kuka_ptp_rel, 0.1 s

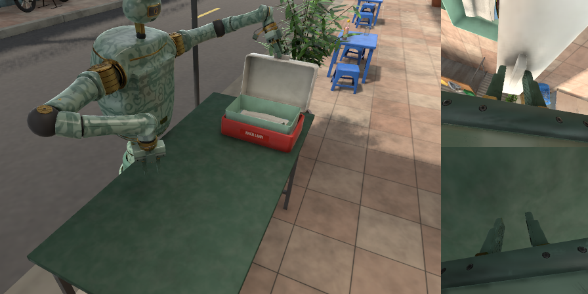R joints 110 83 -118 135 -128 92 -110, 336 -339 114, 0 1 -100, 70 72 1, 36. L joints 111 75 -80 87 121 -93 43, 562 476 355, 54 -14 -83, 1 99 -16, 29. Torso joints 294. Base. Camera 927 -1007 854, -34 73 -59, 90 43 2

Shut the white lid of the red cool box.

R: PTP_REL {A1 -0.01, A2 0.04, A3 -0.01, A4 -0.05, A5 0.02, A6 -0.04, A7 -0.08}
L: PTP_REL {A1 0.35, A2 -0.32, A3 -0.11, A4 1.52, A5 -1.27, A6 -0.53, A7 1.87}
L: GRIP(22.0)
